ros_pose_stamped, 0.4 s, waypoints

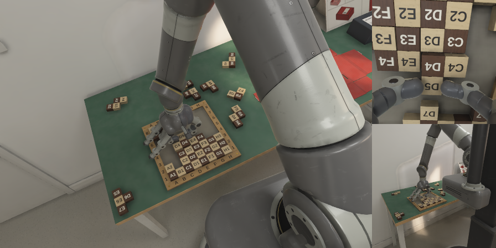R 489 144 31, -1 1 -100, -8 100 1, 21, tips 0 -26 158, 30 125 157, 0 19 160, -30 126 156. Base. Camera 43 188 775, 55 -9 -83, -33 -94 -12
pose: {position: {x: 0.4889, y: 0.1437, z: 0.0310}, orientation: {x: 0.041, y: -0.999, z: -0.007, w: 0.006}}
gripper: {position: 0.0213}
thumb: {thumb_x: 0.0000, thumb_y: -0.0258, thumb_z: 0.1585}
index: {index_x: 0.0303, index_y: 0.1251, index_z: 0.1566}
middle: {middle_x: 0.0000, middle_y: 0.0188, middle_z: 0.1604}
ring: {ring_x: -0.0303, ring_y: 0.1260, ring_z: 0.1558}
base: {forward: 0.0000, left: 0.0000, turn_left: 0.000}

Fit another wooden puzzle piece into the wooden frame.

pose: {position: {x: 0.4872, y: 0.1409, z: 0.0240}, orientation: {x: 0.041, y: -0.999, z: -0.007, w: 0.006}}
gripper: {position: 0.0066}
thumb: {thumb_x: 0.0000, thumb_y: -0.0193, thumb_z: 0.1551}
index: {index_x: 0.0303, index_y: 0.1270, index_z: 0.1547}
middle: {middle_x: 0.0000, middle_y: 0.0080, middle_z: 0.1547}
ring: {ring_x: -0.0303, ring_y: 0.1264, ring_z: 0.1557}
